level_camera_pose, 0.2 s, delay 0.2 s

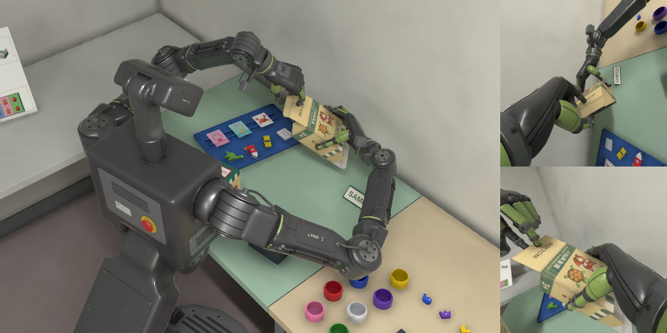R 186 1167 1381, -82 38 43, 24 -45 86, 96, tips 15 -13 123, 21 107 123, 3 102 126, -13 100 122, -28 105 102. L 90 1070 1377, 11 95 28, -97 4 24, 19, tips 15 -22 124, 16 -68 125, 6 -43 72, -10 -40 64, -22 -39 57. Base. Camera 1396, -1 69 72, 100 2 0
R547792595418538543524455586096t500500500i500500500m500500500r500500500l500500500 L523768594511595528403504524019t500500500i500500500m500500500r500500500l500500500 B500500500

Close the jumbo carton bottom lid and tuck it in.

R547792595418537543524455586088t500512503i500490504m500498500r500499500 L521768594529593523407522529012t500495500i500504500m500500503r500500502l500500502
